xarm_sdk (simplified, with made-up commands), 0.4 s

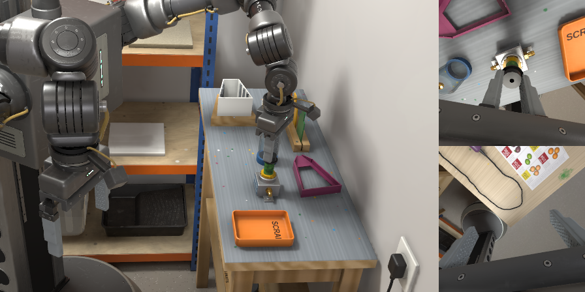R 451 -451 292, 0 0 -100, 0 -100 0, 110. L 565 142 111, 0 0 -100, -8 -100 0, 25. Base. Camera 905 -1029 926, -31 77 -55, 91 42 7
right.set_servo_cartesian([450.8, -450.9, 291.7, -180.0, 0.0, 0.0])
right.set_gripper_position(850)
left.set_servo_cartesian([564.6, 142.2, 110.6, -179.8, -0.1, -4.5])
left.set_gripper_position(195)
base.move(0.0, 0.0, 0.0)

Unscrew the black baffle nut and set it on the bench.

right.set_servo_cartesian([450.9, -451.0, 291.7, -180.0, 0.0, 0.0])
left.set_servo_cartesian([549.0, 147.4, 126.3, -179.8, -0.1, -10.7])
left.set_gripper_position(117)
